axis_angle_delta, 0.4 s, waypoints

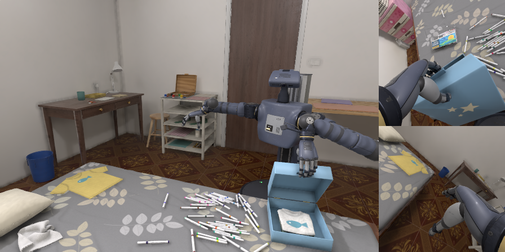R 479 -399 347, 12 -17 -98, 56 -80 21, 96, tips 15 -12 123, 21 106 124, 4 106 125, -13 107 122, -28 104 102. L 401 338 302, -17 -15 -97, -75 -62 23, 64, tips 15 -10 124, 21 -88 125, 4 -89 125, -13 -87 122, -28 -85 109. Base. Camera 1401 820 791, -57 -77 -28, -80 60 0

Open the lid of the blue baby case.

right position: 0.0 0.0 0.0
left position: 0.0 -0.1 -0.2; rotation: -0.54 0.83 -0.13 1.6; gripper: 4.8; thumb: 0.0 -0.2 0.0; index: 0.0 0.4 0.0; middle: 0.0 0.3 0.0; ring: 0.0 0.0 0.0; little: 0.0 0.1 0.0
